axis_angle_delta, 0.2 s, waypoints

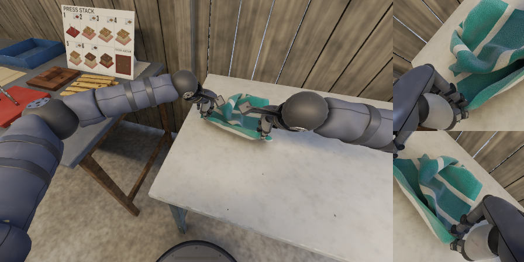R 468 -209 89, 3 -1 -100, 98 -20 3, 0, tips 11 36 125, 24 47 125, 7 53 127, -10 43 56, -22 42 51. L 597 -42 49, 4 -2 -100, -82 57 -4, 0, tips 14 -36 125, 21 -50 125, 3 -52 126, -13 -47 121, -28 -49 109. Base. Head 0 49. Camera 128 0 486, 66 0 -75, 0 -100 0

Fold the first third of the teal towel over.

right position: 1.1 -0.7 4.6; rotation: -0.26 -0.97 0.01 3.4; thumb: 1.0 4.6 -2.5; index: -0.7 -1.9 -1.0; middle: -0.3 -2.3 -1.5; ring: 0.0 0.0 0.0; little: 0.0 0.0 0.0
left position: -0.2 0.4 5.2; rotation: -0.09 -0.32 0.94 5.6; thumb: 0.7 -4.6 -2.5; index: -0.3 2.4 -1.3; middle: 0.2 1.4 -0.7; ring: 0.0 0.1 0.0; little: 0.0 -0.1 0.0
base: 0.0 0.0 0.0
